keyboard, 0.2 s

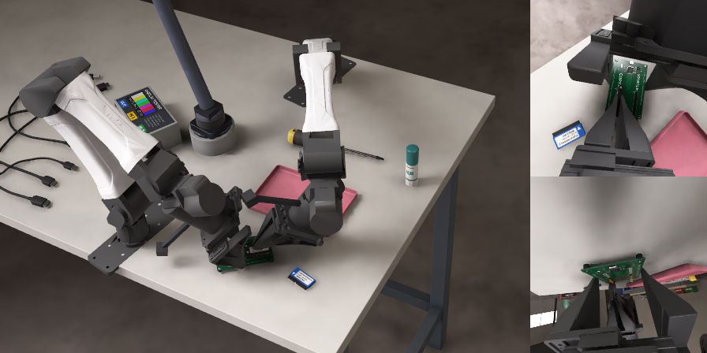R -180 1278 1116, 66 74 12, -17 -1 99, 69. L -137 1249 1105, -58 81 -9, -16 -1 99, 5. Camera 2142, -7 70 72, 100 10 0

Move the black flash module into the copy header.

R> x10 L> f1 x5
